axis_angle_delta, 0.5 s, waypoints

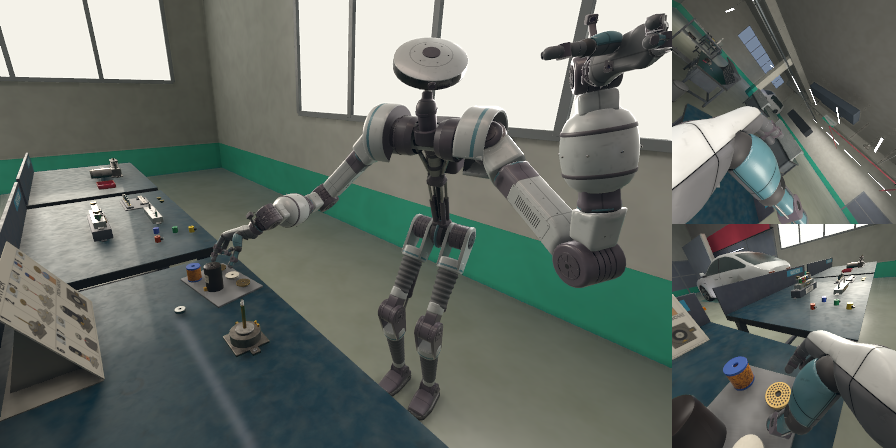R 662 -529 46, 63 11 -77, 15 -99 -1, 51, tips 21 9 153, 21 106 155, 8 55 93. L 557 523 741, 94 -35 -2, -35 -93 -13, 119, tips 21 13 152, 30 -130 154, 6 -130 154. Base. Camera 1276 626 667, -69 -63 -35, -67 74 0

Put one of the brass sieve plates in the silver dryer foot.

right position: 1.2 0.2 -1.7; rotation: -0.25 -0.53 -0.81 0.7; gripper: 2.4; thumb: 0.0 1.8 0.0; index: 0.1 -2.1 0.0; middle: 0.0 0.0 0.0
left position: -0.1 0.0 0.0
base: 0.0 0.0 0.0
